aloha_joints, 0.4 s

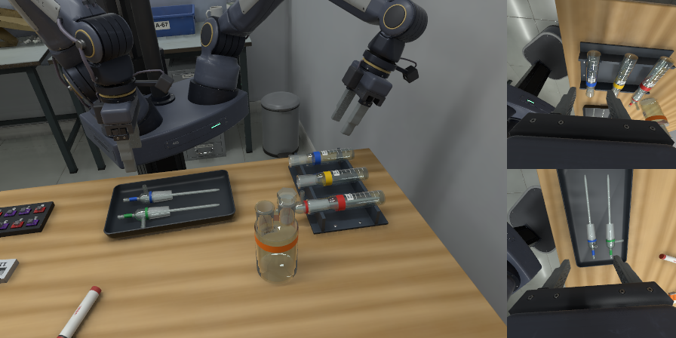R joints 11 7 13 118 -28 59 -41, 354 -258 130, -2 -3 -100, 85 -53 0, 80. L joints -6 52 -6 54 7 88 59, 573 131 129, -25 -36 -90, 83 -56 0, 56. Torso joints 457. Camera 968 -453 498, -63 52 -58, 66 75 -5
[-0.101, 0.911, -0.096, 0.948, 0.115, 1.531, 1.033, 0.51, 0.190, 0.129, 0.219, 2.066, -0.482, 1.034, -0.710, 0.72, 0.457]

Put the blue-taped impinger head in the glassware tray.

done
